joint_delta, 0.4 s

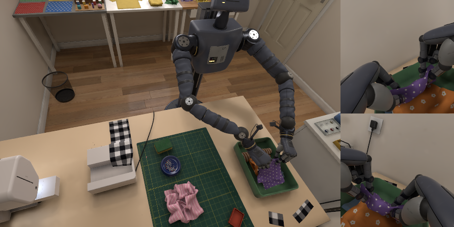R joints 62 9 -72 58 17 -26 69, 752 58 840, 37 43 -82, 88 11 45, 0, tips 13 36 125, 17 49 125, 6 45 63, -10 43 56, -22 42 51. L joints 64 33 -77 66 56 -13 34, 752 131 835, 36 -41 -84, -87 18 -46, 0, tips 14 -37 125, 17 -52 126, 7 -45 63, -11 -43 56, -22 -42 51. Torso joints 629. Base. Camera 874 -573 1677, -54 23 -81, 28 96 8

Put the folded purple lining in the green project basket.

R498508488518536479492501t504525490i504477488m500500500r500500500l500500500 L496509496517508476506500t503474489i505526488m500500501r500500500l500500500 B500500500
